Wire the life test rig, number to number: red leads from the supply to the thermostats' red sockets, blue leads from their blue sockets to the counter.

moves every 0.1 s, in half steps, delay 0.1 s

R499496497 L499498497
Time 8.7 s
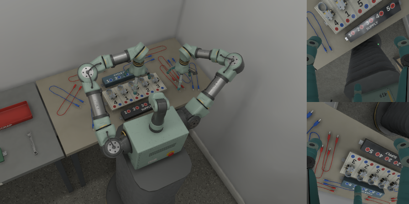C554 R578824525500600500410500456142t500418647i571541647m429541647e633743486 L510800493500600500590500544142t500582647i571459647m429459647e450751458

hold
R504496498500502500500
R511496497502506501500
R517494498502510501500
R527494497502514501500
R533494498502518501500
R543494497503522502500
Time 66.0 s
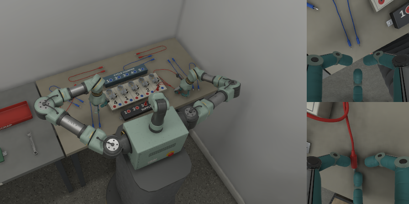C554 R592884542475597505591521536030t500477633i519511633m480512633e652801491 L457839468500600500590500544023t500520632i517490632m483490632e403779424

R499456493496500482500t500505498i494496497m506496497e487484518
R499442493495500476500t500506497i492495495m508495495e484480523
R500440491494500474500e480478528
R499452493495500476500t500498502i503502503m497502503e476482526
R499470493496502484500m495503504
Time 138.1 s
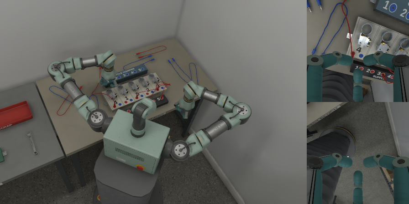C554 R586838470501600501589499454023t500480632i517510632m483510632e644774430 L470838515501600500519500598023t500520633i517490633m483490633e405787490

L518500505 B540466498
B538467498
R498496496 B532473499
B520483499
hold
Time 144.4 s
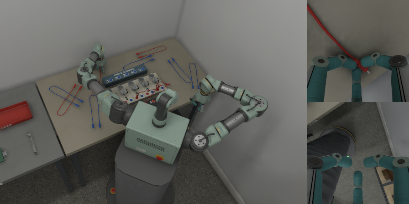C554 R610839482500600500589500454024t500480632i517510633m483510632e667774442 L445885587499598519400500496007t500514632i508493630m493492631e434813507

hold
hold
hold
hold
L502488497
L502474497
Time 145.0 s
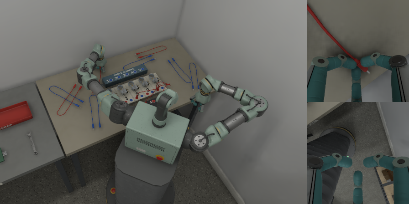C554 R610839482500600500589500454024t500480632i517510633m483510632e667774442 L445885587499598519400500496008t500514632i508493631m493492631e434813507

L500452496
L500438496
L500446496
hold
hold
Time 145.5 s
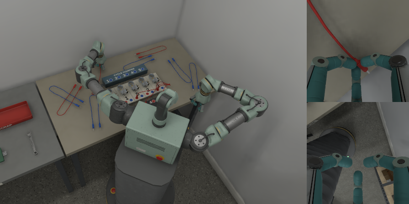C554 R610839482500600500589500454024t500480632i517510633m483510632e667774442 L445877587499598519400500496008t500514632i508493631m493492631e432810506

L501494498
hold
hold
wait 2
L502492497
L507466492
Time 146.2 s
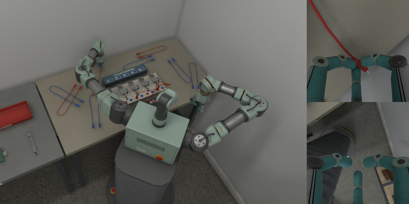C554 R610839482500600500589500454024t500480632i517510633m483510632e667774442 L445876587499598519400500496008t500514632i508493631m493492631e432809506

L515434486501502503500
L538402469499512511500
L564388449496524519500e489442496
L590394427491538532500e502438508
L608408412488550541500i497503497m502506497
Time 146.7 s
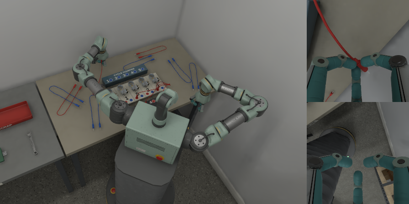C554 R610839482500600500589500454024t500480632i517510633m483510632e667774442 L450863583496598519400495502008t500514632i508493631m493492631e430803505

L623428402481560549500t500494497i496504496m503506496
L630442397477566553500i495504496m504506496
L635458393468570556500
L636468391463570557500
L637480389458568557500e652420568
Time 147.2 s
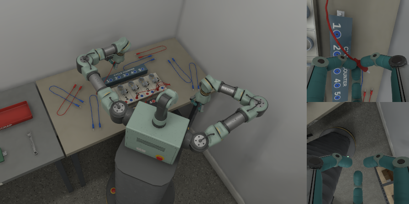C554 R610839482500600500589500454024t500480632i517510633m483510632e667774442 L474848564470594513416467544007t500514632i508493631m493492631e438790511

L637488389455566555500e676424563
L637496389451562553500
L634504390448558551500
L633516392445554549500
L632526393444548546500i497505497m503506496
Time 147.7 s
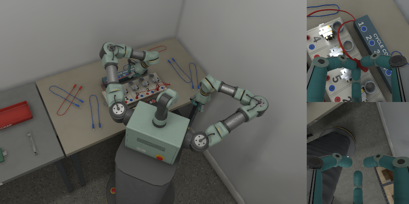C554 R610839482500600500589500454024t500480632i517510633m483510632e667774442 L502846542439579506462464586007t500514632i507493630m493492631e472777524

L630540392445542540500t500496498i499504498m501505497
L626554397451534534500
L611568407463524525500
L591580421475516516500
L561580445486508508500
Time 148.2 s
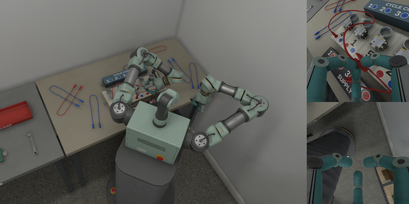C554 R610839482500600500589500454024t500480632i517510633m483510632e667774442 L529855520420560501497494600007t500514632i508493631m493492631e515783523

L535570467e547576486
L512546486e520548493
Le505528499
hold
L498500496501500498500
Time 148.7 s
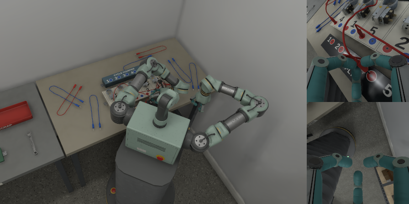C554 R610839482500600500589500454024t500480632i517510633m483510632e667774442 L537867513418557500500500600007t500514632i508493631m493492631e527796519

hold
hold
hold
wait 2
L495498501
L492498502
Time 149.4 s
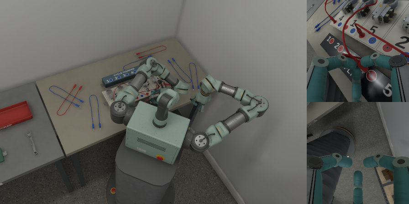C554 R610839482500600500589500454024t500480632i517510633m483510632e667774442 L537868513418557500500500600007t500514632i508493631m493492631e526796520

hold
hold
hold
hold
hold
L501510494
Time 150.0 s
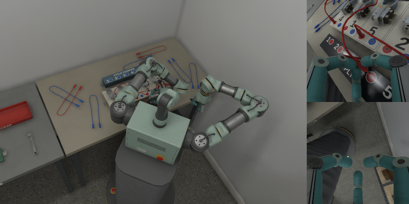C554 R610839482500600500589500454024t500480632i517510633m483510632e667774442 L537868514418557500500500600007t500514632i508493631m493492631e526796520

L505520491
L507524492
L506518497
L507508499
L511500501499500497500
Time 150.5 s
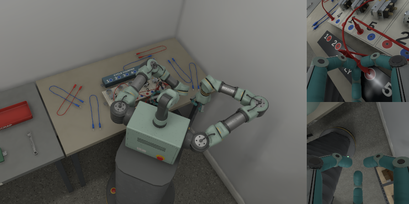C554 R610839482500600500589500454024t500480632i517510633m483510632e667774442 L538872513418557500500500600008t500514632i508493631m493492631e527799519

L517498503499500493500t500494497i497504497m503505497
L521498503499502486500t500493497i495505497m504506497
L525500505498502478500t500492496i494505496m504506496
L523502504500502472500
L517506503499500469500t500491495m503506496
